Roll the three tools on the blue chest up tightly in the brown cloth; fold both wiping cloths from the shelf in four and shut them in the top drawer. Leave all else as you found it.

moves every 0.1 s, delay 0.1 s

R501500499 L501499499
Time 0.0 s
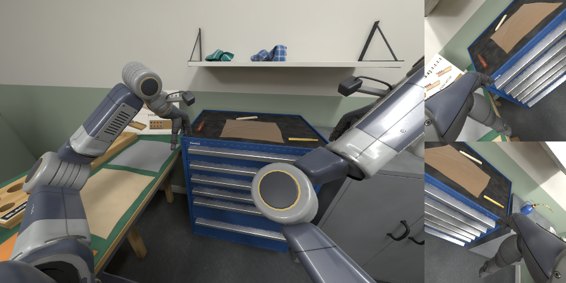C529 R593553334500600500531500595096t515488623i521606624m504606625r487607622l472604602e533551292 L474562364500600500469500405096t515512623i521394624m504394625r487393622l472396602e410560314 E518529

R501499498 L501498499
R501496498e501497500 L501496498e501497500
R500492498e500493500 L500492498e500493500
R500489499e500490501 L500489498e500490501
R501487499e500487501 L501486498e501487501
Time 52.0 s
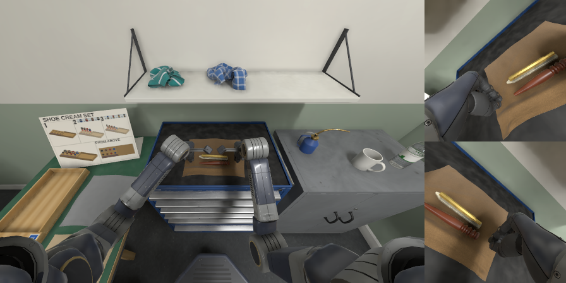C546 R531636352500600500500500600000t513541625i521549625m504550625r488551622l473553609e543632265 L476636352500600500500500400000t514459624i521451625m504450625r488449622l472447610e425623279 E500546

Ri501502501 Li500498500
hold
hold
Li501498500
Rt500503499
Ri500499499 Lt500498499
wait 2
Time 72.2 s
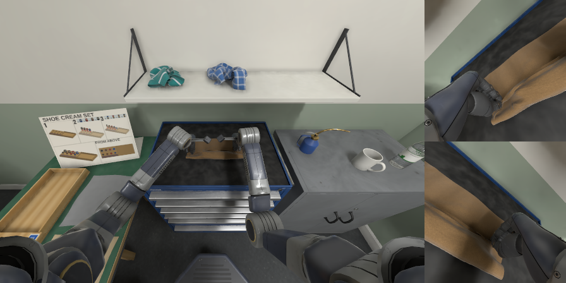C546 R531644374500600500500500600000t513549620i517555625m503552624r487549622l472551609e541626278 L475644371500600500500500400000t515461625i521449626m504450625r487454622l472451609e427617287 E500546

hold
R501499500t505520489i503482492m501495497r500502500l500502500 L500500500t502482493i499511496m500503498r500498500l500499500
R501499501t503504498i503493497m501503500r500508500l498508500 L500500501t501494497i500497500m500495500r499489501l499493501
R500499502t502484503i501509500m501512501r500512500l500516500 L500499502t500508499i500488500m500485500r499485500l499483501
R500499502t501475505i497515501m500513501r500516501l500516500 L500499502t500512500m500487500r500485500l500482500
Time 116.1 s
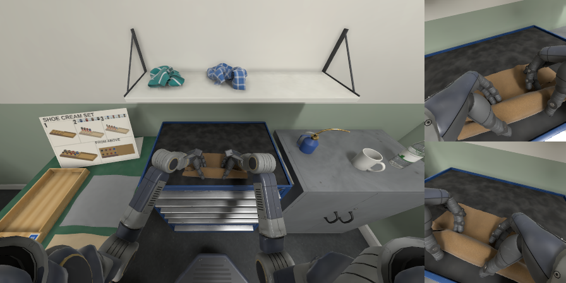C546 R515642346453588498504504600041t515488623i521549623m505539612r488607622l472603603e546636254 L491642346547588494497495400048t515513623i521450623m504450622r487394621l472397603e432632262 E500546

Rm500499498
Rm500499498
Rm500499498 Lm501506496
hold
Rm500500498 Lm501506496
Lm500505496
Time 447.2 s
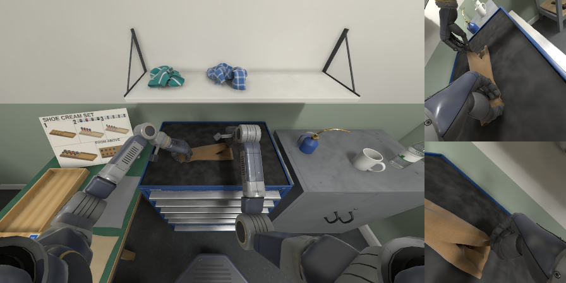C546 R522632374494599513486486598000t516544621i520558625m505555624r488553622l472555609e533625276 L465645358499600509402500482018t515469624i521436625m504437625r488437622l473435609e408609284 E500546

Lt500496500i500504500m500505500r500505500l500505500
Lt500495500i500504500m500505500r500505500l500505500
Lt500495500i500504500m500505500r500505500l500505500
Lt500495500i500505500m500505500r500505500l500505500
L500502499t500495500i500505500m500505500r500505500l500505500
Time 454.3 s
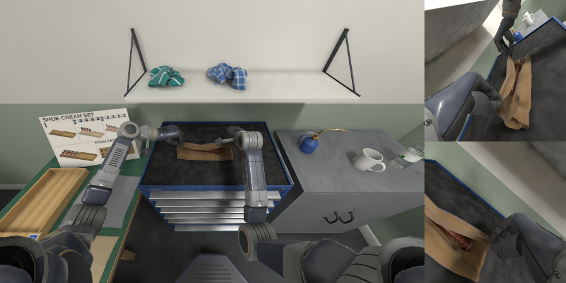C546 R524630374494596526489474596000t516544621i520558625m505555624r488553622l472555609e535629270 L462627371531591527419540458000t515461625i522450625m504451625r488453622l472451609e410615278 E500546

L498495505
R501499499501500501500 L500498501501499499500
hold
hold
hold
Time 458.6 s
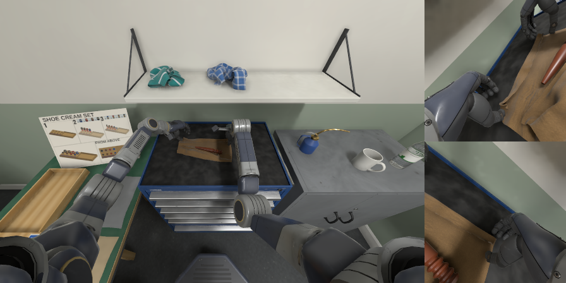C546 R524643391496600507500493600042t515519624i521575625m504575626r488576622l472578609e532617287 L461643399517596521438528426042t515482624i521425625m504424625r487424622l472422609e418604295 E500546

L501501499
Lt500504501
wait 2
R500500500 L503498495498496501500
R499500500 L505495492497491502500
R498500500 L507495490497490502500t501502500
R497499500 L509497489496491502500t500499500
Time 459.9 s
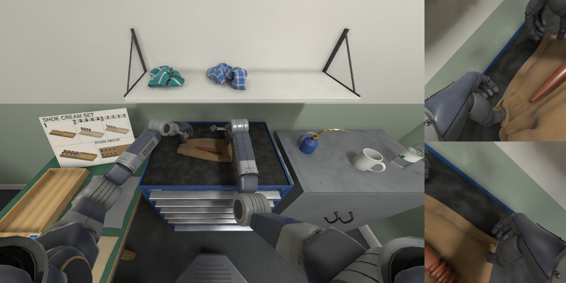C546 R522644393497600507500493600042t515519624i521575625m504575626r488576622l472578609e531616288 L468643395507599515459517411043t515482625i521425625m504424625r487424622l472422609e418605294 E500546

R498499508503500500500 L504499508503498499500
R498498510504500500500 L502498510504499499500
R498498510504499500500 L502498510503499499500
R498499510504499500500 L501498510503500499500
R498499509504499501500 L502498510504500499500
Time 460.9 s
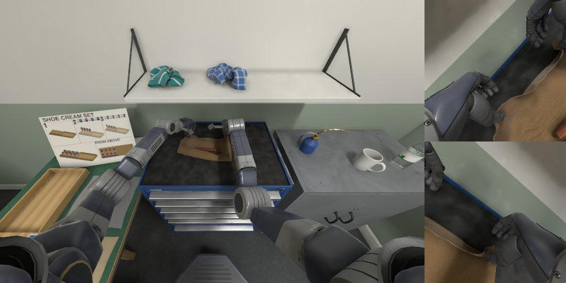C546 R519643405496598521498479598042t515518624i521575625m504575626r488576622l472578609e532612292 L470642407511596526463528411043t515482625i521425625m504424625r487424622l472422609e424603299 E500546

R498498510504500500500 L502498510504500499500
R498498510504500500500 L502499510503499499500
R498499509504499500500 L503499509503499499500
hold
R501498500 L501498500
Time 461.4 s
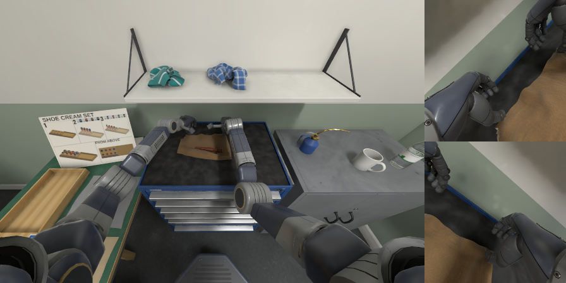C546 R518642411496596527496473596042t515518624i521575625m504575626r488576622l472578609e532610294 L471642413512594531465534413043t515482625i521425625m504424625r487424622l472422609e427602301 E500546

hold
hold
hold
hold
R503490494t500506500i500496500m500494500r500494500l500494500 L496491494500507500500t500494500i500504500m500505500r500505500l500506500e492495501
R505481488 L492482489500514500500
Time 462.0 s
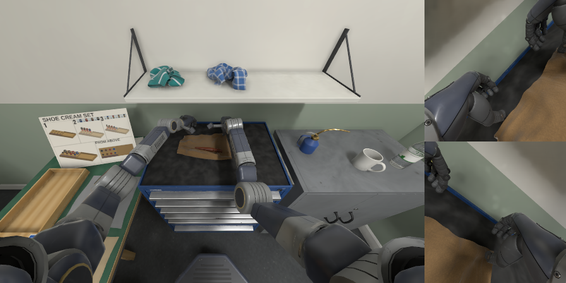C546 R518642410496596527497473596042t515518624i521575625m504575626r488575622l472578609e532611294 L471642413513594531463534413042t515482625i521425625m504425625r487424622l472422609e426601301 E500546

R506482481499500500500i500496500r500494500l500494500 L491483484500517501500t500494500i500504500m500505500r500505500l501506500
R506489476498499500500t500501500i500499500m500499499l500497500 L492490480499517502500t500499499m500501500r500503500
R506494474497499500500t500507499i500497500m500497499r500495500l500495500 L493495477499516503500t501491498i500504499m500502499r500502500
R506496474t500502500m500499500r500500499l500499500e497510487 L494496475499516503500t500499500i500503500m500502500
R505497474498499500500t500506499i500497500m500498500r500497500l500497500 L494497475499517503500t500493499i500503500m500502500
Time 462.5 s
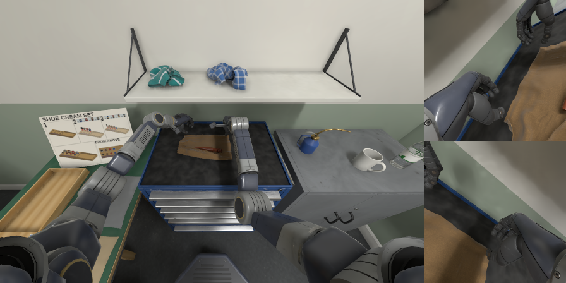C546 R522635399495597525496475597028t515526624i521570625m504568625r488567622l472569609e532617286 L466635403518595526437531429027t515473624i521431625m504430625r488431621l473429609e419601298 E500546

R504498473497499500500t501514496i500493498m500497499r500502500l500502500 L495497476499517503500t501487496i500506499m500504499
R503498473497500500500t500498500i500500501m500501500 L497499477499516503500t500502500i500500501m500501500
R502499473497500500500 L499499479499516503500m500499500
R501500473496499500500i500503501 L500500481499517503500i500497501m500498501
R501501474495499500500i500501500 L500500482500517503500
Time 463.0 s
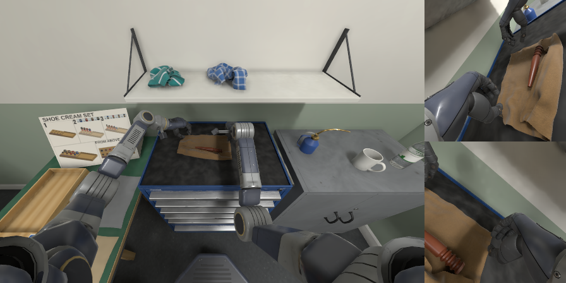C546 R523634385495598520495480598026t515528624i521568626m504568625r488568622l472570609e533624278 L464635391520596519416526452025t515472624i521432626m504432625r488431621l473429609e416601297 E500546

R501502474494499499500 L500501482500516503500
R500503474494499499500 L500502483500516503500e500491506
R500504474495499500500 L501502484500516502500
R501504475495499500500 L500502485500515502500
R501503484 L501501490500509502500
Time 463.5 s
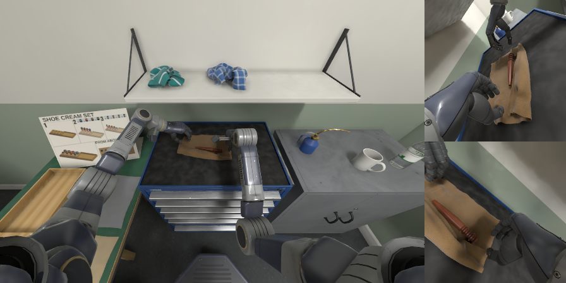C546 R523636370496599510493489599028t515525624i521568626m504568625r488569622l472570609e534628271 L464636382520597513404522481027t515474624i521432626m504431625r488431621l473429609e416598298 E500546

L501500497499503501500
hold
hold
hold
hold
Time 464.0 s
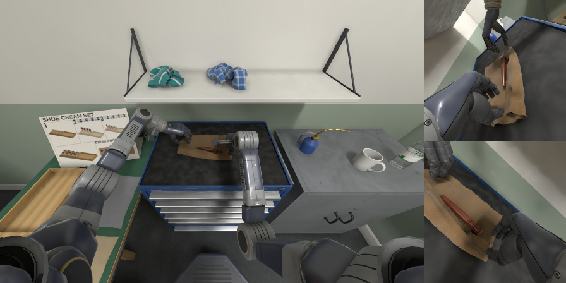C546 R523637368496600509493491599028t515525624i521568626m504568625r488569622l472570609e534628271 L464637380519597511403521486027t515474624i521432626m504431625r488431621l473429609e417597299 E500546

R500499498499497500500 L502500499500503503500
R500500498498494500500 L503502500500507506500
R501502498498493500500 L504504500499508506500
R501502498498492500500 L503504500499508506500
R500502498498492500500 L503505500499508507500
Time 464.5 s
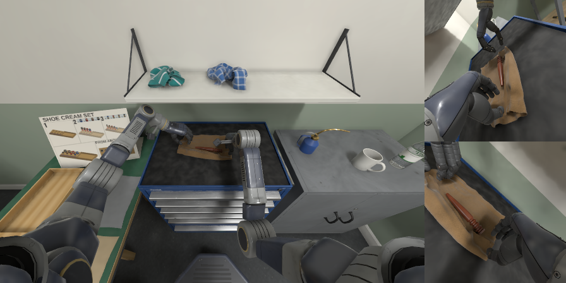C546 R523637367496600505484494599028t515525624i521568626m504568625r488569622l472570609e535627273 L465638381513599509401513496027t515474624i521432626m504431625r488431621l473429609e421592304 E500546

R500504498498493500500 L502505499499507507500
R500505499498493499500 L501506498500506506500
R500506499498493499500 L501508498500504505500
R500511499498493500500 L502509498500503504500
R501516499498494500500 L501508499501502503500
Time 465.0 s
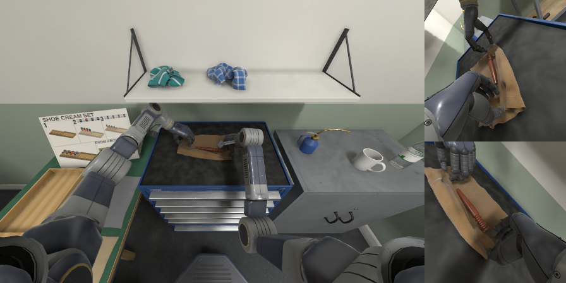C546 R522641367496600501470498595028t515525624i521568626m504568625r488569622l472570609e536627274 L465643381503600506400502507027t515474624i521432626m504431625r488431621l473429609e427588308 E500546

R501511499499497500500 L501504499501501502500
hold
hold
Rt500500501 L500500498i500499500
hold
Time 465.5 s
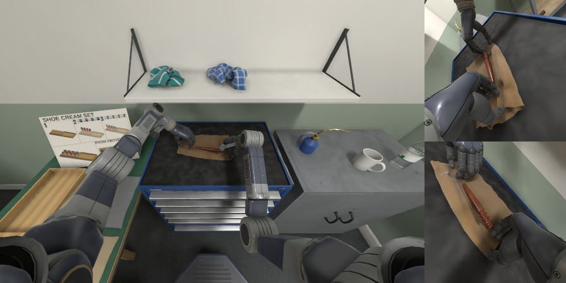C546 R522644367497600499466500594028t515525624i521568626m504568625r488569622l472570609e537627274 L465644381501600507400500509028t515474624i521432625m504431625r488431621l473429609e428588308 E500546

hold
R500500500t500506500i500494500m500495500r500494500l500495500 L502500498t500496500i500505500m500505500r500505500l500505500
R500500502 L504500498
R499500502t500506500i500494500r500494500l500495500 L504499498i500505500m500506500r500505500
R499500502t500505500i500494500m500495500r500494500l500495500 L503499498t500497500i500505500m500506500r500505500l500505500
R499500502t500505500i500494500m500495500r500494500l500495500 L503500498t500497500i500505500m500506500r500505500
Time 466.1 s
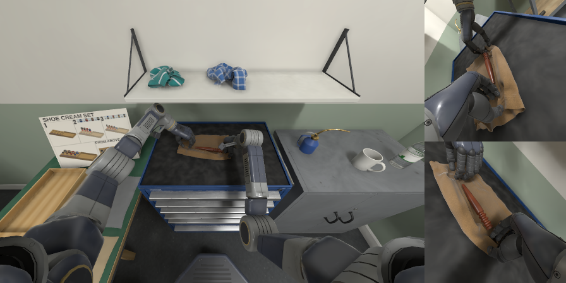C546 R522644368496600499466500594016t515532625i521561626m504563625r488561622l472564609e536626275 L466644381500600507400500509017t515471624i521438625m504438626r488437622l473435609e428589308 E500546

R500500502t500506499i500493499r500494500l500495500 L504499498i500505500m500506500r500505500l500505500
R500500502t500506500i500493500m500495500r500494500l500495500 L504499498t500497501i500505500m500506500r500505500l500505500
R499500503t500505500i500494500m500495500r500494500l500495500 L504500498t500497500i500505500m500506500r500505500l500505500
R499499503t500504500i500494500m500495500r500494500l501495500 L504499498t500496500i500505500m500506500r500505500l500505500
Rt500506500i500493499m500495500r500494499l501495500 L503499498t500494500i500505500m500506500r500505500l500505500
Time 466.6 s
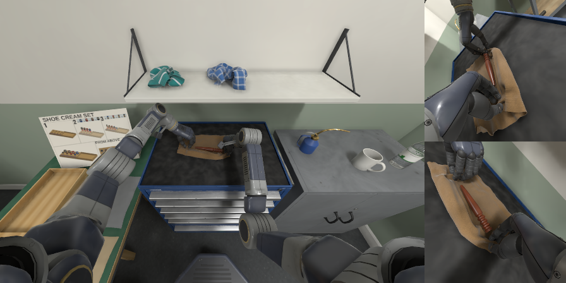C546 R521644370497600499466500594002t515537625i521553626m504555625r487552622l472556609e536625277 L468644381500600507400500508005t515466624i521446626m504447626r487445622l472443609e428589308 E500546

R500500500t500508499m500495500r500495499l500495500 Li500505500m500506500r500505500l500505500
Rt500506499m500494499l500495500 Lt500495500i500506499r500505500l500505500
Rt500504498i499497499m500493499l500496500 Lt500494499r500505500l500505500
Rt500508498i499495499m500498499 Lt500493499
Rt501516495i499492497m500497498 Lt500494499i500503499m500501499
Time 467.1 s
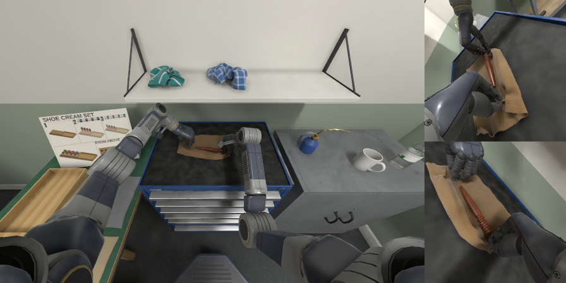C546 R521644370496600499466500594000t515536626i521550626m504551626r487547621l472550609e536625277 L468644381500600507400500508000t515463625i521449626m504453626r487452622l472450609e429589308 E500546

Rt502522493i499489496m500496497l500499500 Lt500490497i499507498m501502499
Rt502524491i498487495 Lt501483494i499511496m501504498
Lt502479492i499513495m501504498
Rm501494497
hold
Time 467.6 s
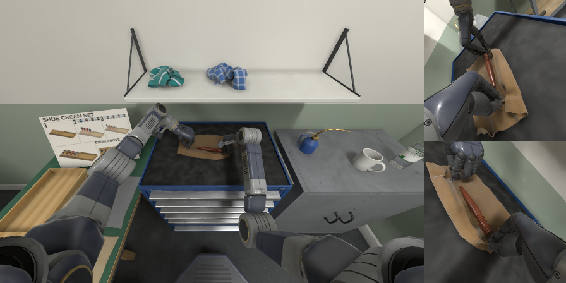C546 R521644370496600499466500594000t514538626i521550626m504552626r487547621l472549609e536625277 L468644381500600507400500508000t515460625i523450626m505454625r487453622l472451609e429589308 E500546

hold
R501496499 L499496499500497498500
R501492499501501500500 L497492500499495496500
R501490499502502501500 L496492500499494495500
R501492499502503501500 L496493499500493494500
R502494499502503500500 L496494499501493495500
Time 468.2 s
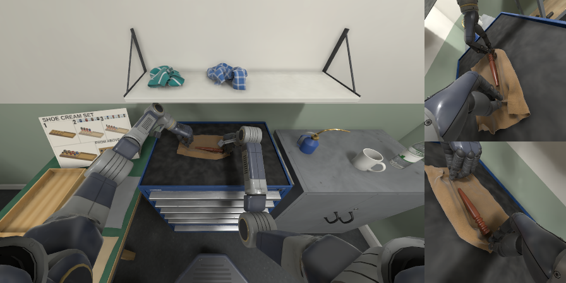C546 R521641370496600501468498595000t514538626i521550626m504552626r487547621l472549609e535625277 L467642381506600507400506501000t515460625i523450626m505454625r487453622l472451609e425591306 E500546

R502494499502503500500 L496493499501493495500
R502495500502503501500 L496494499500493495500
R502497501502503501500 L496495500500493495500e491503495
R502497501502503501500 L496496500501494496500
R502498500502503500500 L496497499501494496500
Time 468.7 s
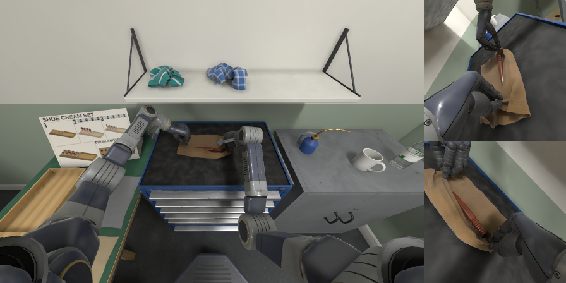C546 R522639371495600505474494596000t514538626i521550626m504552626r487547621l472549609e535626276 L465639382515599509402516487000t514460625i523450626m505454625r487453622l472451609e419595302 E500546

R502499499501502500500 L498498499
R501499499 L500499498500499499500
hold
hold
hold
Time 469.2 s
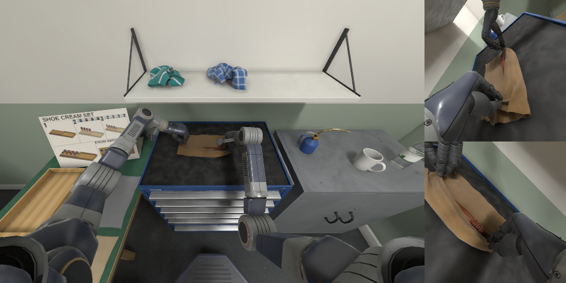C546 R522638371495600506476493597000t514538626i521550626m504552626r487547621l472549609e535626275 L464638382518598510403519483000t514460625i523450626m505454625r487453622l472451609e418596300 E500546

R501500499t503522492
R501501499t502514495i499495498m500500499r500505501l499505501
R501502498t501499498i500510501m500509499r500511501l499514501
R501502498t501488499i500517501m500514500r499523502l500521501
R500501499t501486499i500518501m500515500r500518501l500516500
R500501499i500514499r500510499l501507499
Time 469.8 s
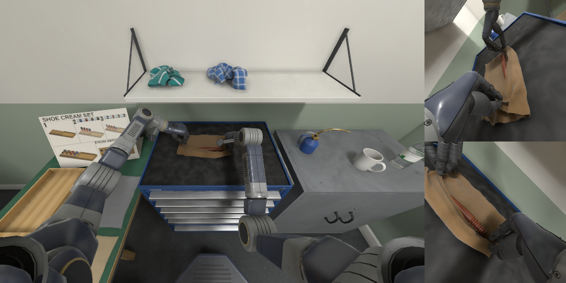C546 R522639371495600506476493597019t515530624i521563627m504565625r487566623l471568610e535626275 L464638382518598510403519483000t514460625i523450626m505454625r487453622l472451609e418596300 E500546

Rt500495500i500506498m500504500r501502498l501503499
Ri500501499
Rr500501500
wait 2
R502501497499505500500
R502503495497510499500
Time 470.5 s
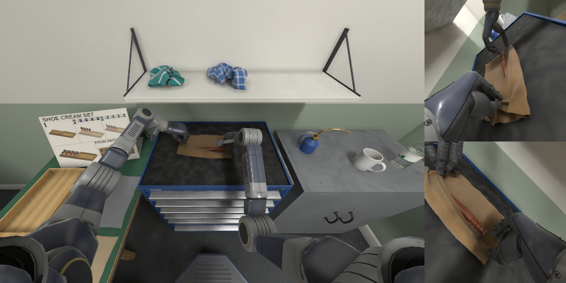C546 R522640371495600506477493597029t515525624i521568626m504569625r487569622l472571609e535626274 L464638382518598510403519483000t514460625i523450626m505454625r487453622l472451609e418596300 E500546

R501505495496512499500
R501506496497511500500
R501506497498508500500
R501506498498505500500e495498500
R501504499
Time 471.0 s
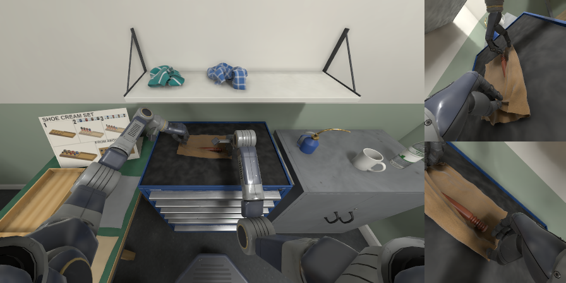C546 R523643369496600501496499600029t515525624i521568626m504569625r487569622l472571609e533626273 L464638382518598510403519483000t514460625i523450626m505454625r487453622l472451609e418596300 E500546

hold
hold
hold
Rt500505500i500494500m500495500r500495500l500495500
hold
R500499500t500505500i500494500m500495500r500495500l500495500
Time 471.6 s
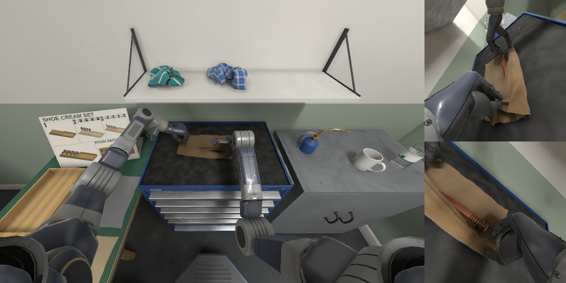C546 R523644369496600500497500600024t515527624i521565626m504566626r487567622l472568610e533626273 L464638382518598510403519483000t514460625i523450626m505454625r487453622l472451609e418596300 E500546

Rt500505500i500494500m500495500r500495500l500494500
R501499499t500504500i500494500m500495500r500495500l500494500
Rt500505500i500494500m500494500r500495500l500494500
Rt500505500i500494500m500494500r500495500l500494500
Rt500505500i500494500m500494500r500495500l500494500
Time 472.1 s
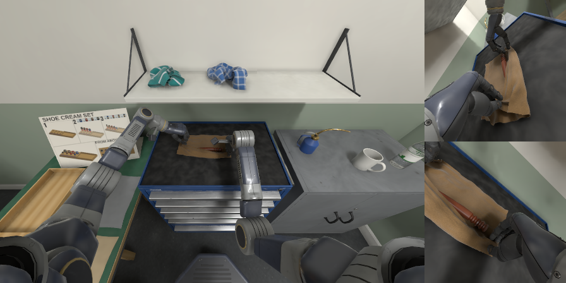C546 R523644369496600500497500600009t515534625i521556626m504558626r487559622l472559610e533626273 L464638382518598510403519483000t514460625i523450626m505454625r487453622l472451609e418596300 E500546

Rt500505500i500493499m500494500r500495500l500494500
Rt500505500i500493499m500494500r500495500l501494500
Rt500506499i500494498m500494499r500494500l501494500
Rt500508499m500494499r500494500
Rt500508498m500497499r500495500
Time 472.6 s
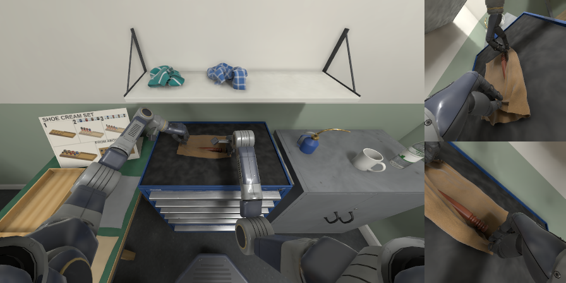C546 R523644370496600500497500600000t515536626i521550625m504551626r487551622l472550610e533626273 L464638382518598510403519483000t514460625i523450626m505454625r487453622l472451609e418596300 E500546

Rt501516495i499493497m500496498
Rt502523492i498489496m500494497
Rt502524491i498488495
Rm501494497
hold
